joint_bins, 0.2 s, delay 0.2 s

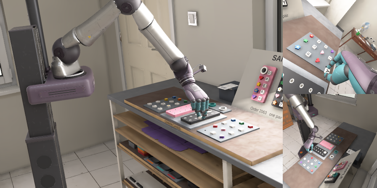R joints 31 60 29 95 86 -52 -50, 570 -178 78, 0 0 -100, 34 -94 0, 7, tips 16 29 125, 16 57 126, 6 45 63, -10 42 56, -22 41 51. Torso joints 832. Base. Camera 144 -1604 639, 12 95 -29, 98 -16 -10

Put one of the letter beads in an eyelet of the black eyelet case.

124 129 127 135 123 127 140 0 128 128 128 128 128 128 128 128 128 128 128 128 128 128 128 128 128 128 128
